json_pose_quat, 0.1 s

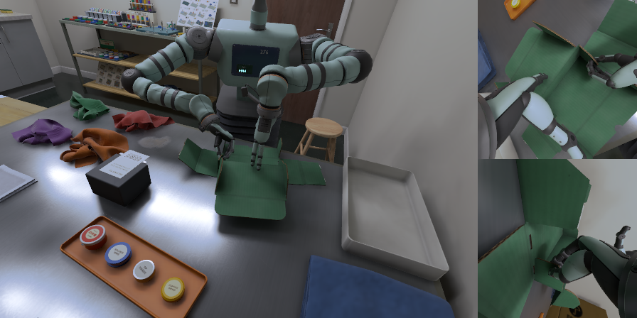R 502 -81 41, 78 1 -63, -1 100 1, 0, tips 9 31 104, 17 42 105, 3 41 104. L 498 33 112, -59 7 -80, -80 10 59, 81, tips 13 31 89, 22 -120 81, 2 -130 85. Base. Camera 1133 -25 509, -80 -1 -59, -6 100 7
{"right": {"position": [0.502, -0.081, 0.041], "rotation": [0.433, -0.002, 0.901, 0.004], "gripper": 0.000, "thumb": [0.009, 0.031, 0.104], "index": [0.017, 0.042, 0.105], "middle": [0.003, 0.041, 0.104]}, "left": {"position": [0.498, 0.033, 0.112], "rotation": [0.208, 0.628, -0.713, -0.234], "gripper": 0.081, "thumb": [0.013, 0.031, 0.089], "index": [0.022, -0.120, 0.081], "middle": [0.002, -0.130, 0.085]}, "base": [0.000, 0.000, 0.000]}

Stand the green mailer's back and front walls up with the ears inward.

{"right": {"position": [0.505, -0.082, 0.034], "rotation": [0.427, -0.002, 0.904, 0.000], "thumb": [0.015, 0.048, 0.097], "index": [0.016, 0.029, 0.099], "middle": [0.004, 0.036, 0.102]}, "left": {"position": [0.486, 0.034, 0.099], "rotation": [0.217, 0.626, -0.709, -0.243], "thumb": [0.013, 0.032, 0.089], "middle": [0.006, -0.123, 0.092]}}
